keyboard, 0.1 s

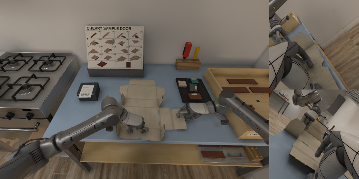R 276 652 416, -47 88 4, -88 -47 7, 26, tips 15 21 122, 17 80 123, 7 47 80, -11 43 72. L 13 663 336, 9 100 -1, -99 9 7, 27, tips 15 -21 121, 17 -81 123, 6 -47 80, -11 -43 71. Base. Camera 670, 0 70 71, 100 0 0

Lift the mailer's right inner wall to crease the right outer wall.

-
